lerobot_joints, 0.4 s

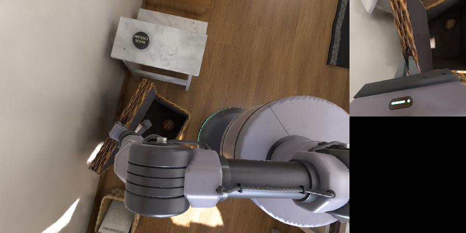R joints 36 71 99 -138 26 62, 417 -378 576, 16 -47 -86, -39 77 -50, 9. Torso joints 26. Camera 244 -240 1441, -3 -6 -100, -84 54 -1
{"j1.pos": 36.4, "j2.pos": 70.6, "j3.pos": 99.3, "j4.pos": -138.5, "j5.pos": 26.0, "j6.pos": 61.5, "grip.pos": 8, "t1.pos": 25.7}

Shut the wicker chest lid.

{"j1.pos": 33.7, "j2.pos": 70.4, "j3.pos": 105.8, "j4.pos": -144.7, "j5.pos": 30.0, "j6.pos": 69.2, "grip.pos": 0, "t1.pos": 25.7}
